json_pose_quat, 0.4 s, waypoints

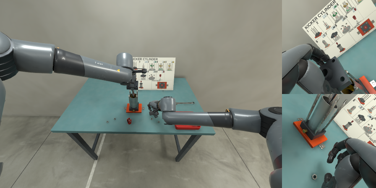R 568 -83 64, 0 1 -100, 94 33 0, 12, tips 17 27 107, 26 66 109, 6 43 74, -13 40 67. L 661 54 244, 0 1 -100, -100 2 0, 67, tips 17 -8 124, 28 -92 126, 6 -91 124, -13 -42 57. Base. Head 0 42. Camera 134 0 634, 74 0 -67, 0 -100 0
{"right": {"position": [0.568, -0.083, 0.064], "rotation": [0.004, -0.580, -0.815, -0.003], "gripper": 0.012, "thumb": [0.017, 0.027, 0.107], "index": [0.026, 0.066, 0.109], "middle": [0.006, 0.043, 0.074], "ring": [-0.013, 0.040, 0.067]}, "left": {"position": [0.661, 0.054, 0.244], "rotation": [0.003, -0.699, 0.715, 0.002], "gripper": 0.067, "thumb": [0.017, -0.008, 0.124], "index": [0.028, -0.092, 0.126], "middle": [0.006, -0.091, 0.124], "ring": [-0.013, -0.042, 0.057]}, "base": [0.000, 0.000, 0.000], "head": [0.001, 0.733]}

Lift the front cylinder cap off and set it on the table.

{"right": {"position": [0.567, -0.083, 0.065], "thumb": [0.017, 0.026, 0.107], "index": [0.026, 0.067, 0.109], "middle": [0.006, 0.044, 0.074]}, "left": {"position": [0.659, 0.106, 0.248], "gripper": 0.053, "thumb": [0.018, -0.029, 0.123], "index": [0.028, -0.089, 0.127], "middle": [0.006, -0.075, 0.122]}, "head": [0.002, 0.733]}
